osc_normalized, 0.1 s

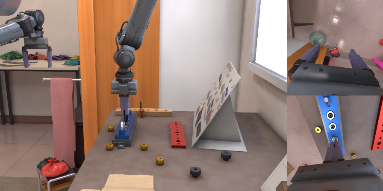R 192 -469 103, 0 0 -100, -11 -99 0, 5. L 457 -76 249, 0 0 -100, 0 100 0, 94. Base. Camera -973 -479 466, 97 -5 -25, -5 -100 0

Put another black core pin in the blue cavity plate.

[0.002, 0.000, -0.017, 0.000, 0.000, 0.000, 1.00, 0.000, 0.000, 0.000, 0.000, 0.000, 0.000, -1.00, 0.000, 0.000, 0.000]
